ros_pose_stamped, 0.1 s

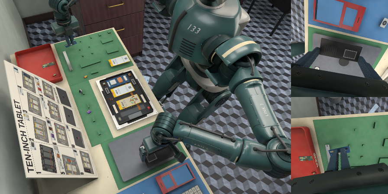R 499 -353 911, 0 0 -100, -98 -18 0, 8. L 359 314 916, 0 0 -100, 100 1 0, 109. Base. Camera 557 536 1693, -28 -48 -83, -90 43 5
right_pose: {position: {x: 0.4985, y: -0.3534, z: 0.9115}, orientation: {x: 0.767, y: -0.642, z: 0.000, w: 0.000}}
right_gripper: {position: 0.0077}
left_pose: {position: {x: 0.3592, y: 0.3141, z: 0.9163}, orientation: {x: 0.705, y: 0.709, z: -0.001, w: 0.002}}
left_gripper: {position: 0.1090}
base: {forward: 0.0000, left: 0.0000, turn_left: 0.000}

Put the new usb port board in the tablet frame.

right_pose: {position: {x: 0.4848, y: -0.3058, z: 0.9190}, orientation: {x: 0.762, y: -0.648, z: 0.000, w: 0.000}}
right_gripper: {position: 0.0000}
left_pose: {position: {x: 0.3593, y: 0.3141, z: 0.9163}, orientation: {x: 0.705, y: 0.709, z: -0.001, w: 0.002}}
left_gripper: {position: 0.1000}
base: {forward: 0.0001, left: 0.0001, turn_left: 0.000}
